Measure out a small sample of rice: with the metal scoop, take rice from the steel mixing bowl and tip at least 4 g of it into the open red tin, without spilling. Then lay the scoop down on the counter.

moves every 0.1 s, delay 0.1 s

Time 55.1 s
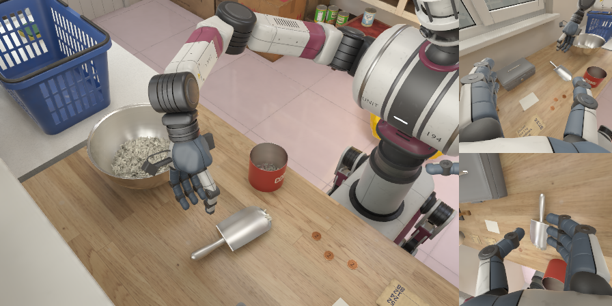C549 R488661361518590461438542566037t500472645i523526647m500527646r477527647e503620458 L590618333405529488493518598126t500576645i523426647m500426647r477426647e716633323

hold
hold
hold
hold
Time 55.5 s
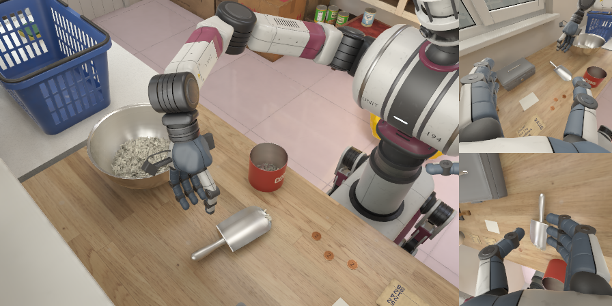C549 R488661361518590461438542566037t500472645i523526647m500527646r477527647e503620458 L590618333405529488493518598126t500576645i523426647m500426647r477426647e716633323

hold
hold
hold
hold
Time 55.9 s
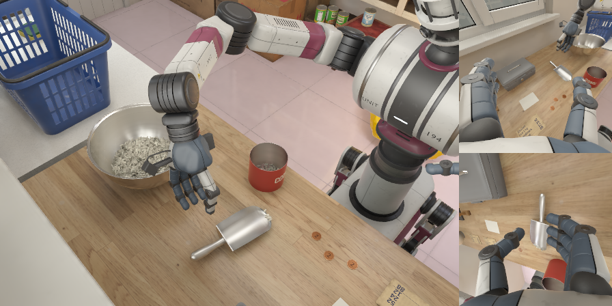C549 R488661361518590461438542566037t500472645i523526647m500527646r477527647e503620458 L590618333405529488493518598126t500576645i523426647m500426647r477426647e716633323

hold
hold
hold
hold
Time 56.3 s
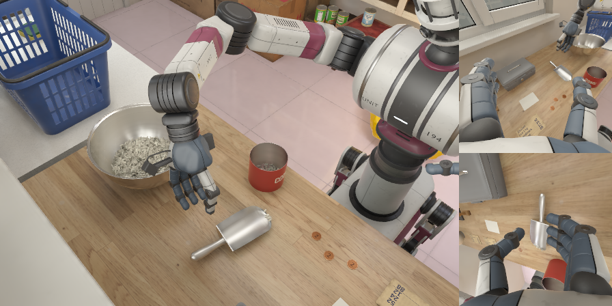C549 R488661361518590461438542566037t500472645i523526647m500527646r477527647e503620458 L590618333405529488493518598126t500576645i523426647m500426647r477426647e716633323

hold
hold
hold
hold
